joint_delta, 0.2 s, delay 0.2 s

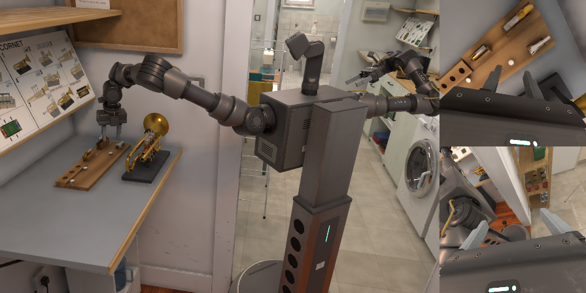R joints 88 124 -42 125 -61 77 -92, 197 -428 302, 32 81 -49, 87 -46 -18, 110. L joints -22 123 1 83 -58 27 -77, 455 681 106, 18 7 -98, 3 -100 -6, 46. Torso joints 714. Base. Camera -888 944 699, 78 -46 -43, -49 -87 5

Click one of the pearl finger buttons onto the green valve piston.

R499500500500500500499500 L457433546508529406703500 B500500500
